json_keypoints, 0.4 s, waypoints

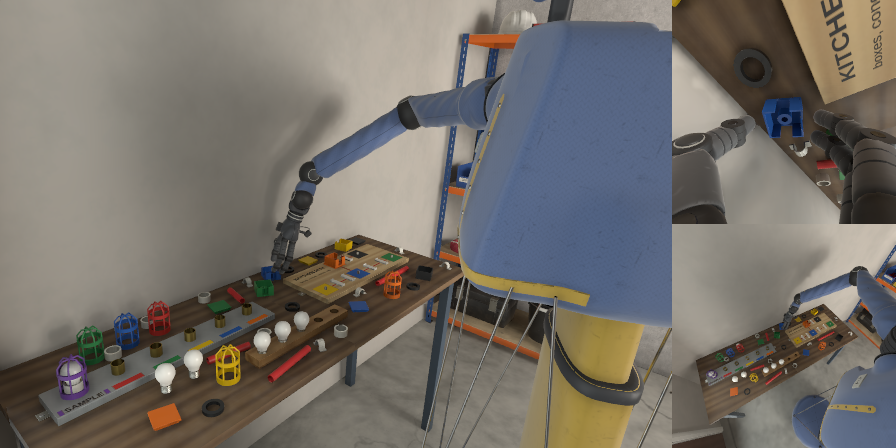R 781 -492 60, 31 15 -94, -51 86 -3, 76, tips 0 -50 176, 15 48 178, -15 48 178. Base. Camera 239 964 744, 21 -92 -32, -97 -23 5
{"arm": {"points": [744.3, -510.2, 172.4, 805.8, -533.7, 61.2, 757.0, -451.2, 58.2], "thumb": [0.0, -50.1, 176.3], "index": [15.2, 48.4, 177.7], "middle": [-15.2, 48.2, 177.7]}, "base": [0.0, 0.0, 0.000]}

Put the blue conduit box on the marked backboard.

{"arm": {"points": [750.9, -506.1, 147.5, 813.0, -530.3, 36.8, 765.0, -447.4, 33.3], "thumb": [0.0, -50.5, 176.0], "index": [15.2, 48.8, 177.7], "middle": [-15.2, 48.6, 177.7]}, "base": [0.1, -0.2, 0.000]}
